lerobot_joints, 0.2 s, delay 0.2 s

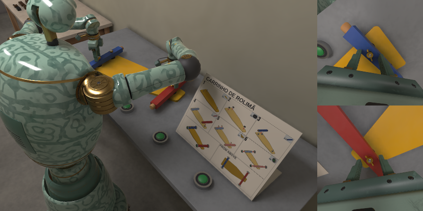R joints 108 33 -109 85 -109 90 -135, 570 -195 876, 0 0 -100, 38 93 0, 48. L joints 87 58 -79 104 -134 110 136, 500 306 875, 0 0 -100, 81 59 0, 48. Torso joints 252. Base. Camera -288 -768 1648, 59 46 -67, 62 -79 1
{"right_j1.pos": 108.2, "right_j2.pos": 33.3, "right_j3.pos": -108.8, "right_j4.pos": 84.9, "right_j5.pos": -109.4, "right_j6.pos": 89.9, "right_j7.pos": -134.6, "right_grip.pos": 44, "left_j1.pos": 86.6, "left_j2.pos": 58.0, "left_j3.pos": -79.0, "left_j4.pos": 104.2, "left_j5.pos": -133.6, "left_j6.pos": 109.6, "left_j7.pos": 136.4, "left_grip.pos": 44, "t1.pos": 251.9, "forward.pos": 0.0, "left.pos": 0.0, "turn_left.pos": 0.0}

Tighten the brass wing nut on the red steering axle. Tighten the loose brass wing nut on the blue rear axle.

{"right_j1.pos": 109.5, "right_j2.pos": 32.8, "right_j3.pos": -111.4, "right_j4.pos": 84.8, "right_j5.pos": -107.1, "right_j6.pos": 87.8, "right_j7.pos": -167.0, "right_grip.pos": 44, "left_j1.pos": 83.7, "left_j2.pos": 57.5, "left_j3.pos": -75.7, "left_j4.pos": 104.1, "left_j5.pos": -135.9, "left_j6.pos": 111.5, "left_j7.pos": 167.5, "left_grip.pos": 44, "t1.pos": 251.7, "forward.pos": 0.0, "left.pos": 0.1, "turn_left.pos": 0.0}
